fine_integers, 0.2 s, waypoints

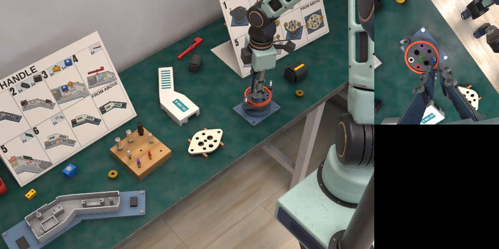R 448 -117 128, 0 0 -100, -92 40 0, 12. Base. Camera -213 609 1116, 53 -37 -76, -62 -79 -4
44798,-11712,12839,-17152,26290,-17,1154,0,0,0

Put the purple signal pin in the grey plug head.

45417,-6950,13939,-17152,26290,-17,1554,-15,5,2
